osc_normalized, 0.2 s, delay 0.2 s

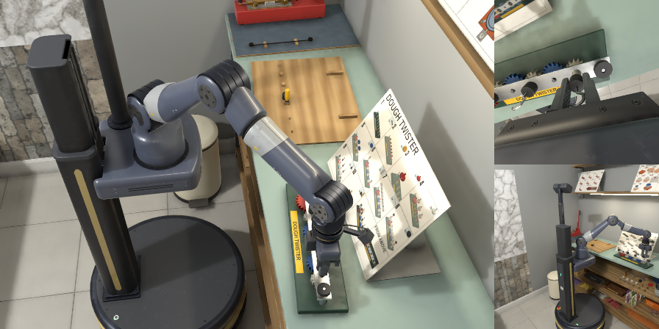R 433 -480 97, -1 -1 -100, -9 -100 1, 24. Base. Camera 192 -1176 1162, 7 70 -71, 99 -12 -2

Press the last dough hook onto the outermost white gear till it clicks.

[-0.005, -0.003, -0.021, -0.003, -0.083, 0.014, 1.00, 0.000, 0.000, 0.000]
